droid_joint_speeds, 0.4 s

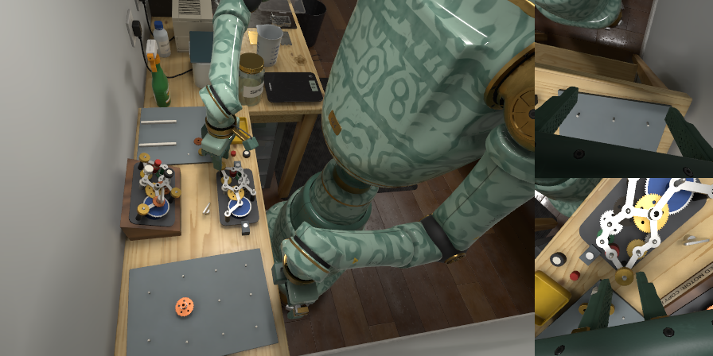R joints 61 21 -95 92 85 -90 137, 388 -64 91, 1 0 -100, 57 82 1, 31. L joints -7 7 2 118 61 -140 51, 298 278 92, 0 1 -100, 9 100 1, 110. Torso joints 462. Base. Camera 449 394 731, -22 -50 -84, -97 23 12

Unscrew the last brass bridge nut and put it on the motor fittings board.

[-0.06, -0.04, -0.01, -0.11, -0.08, 0.08, -0.08, 0.71, 0.00, 0.00, 0.00, 0.00, 0.00, 0.00, 0.00, 0.00, 0.000, 0.000, 0.000, 0.000]
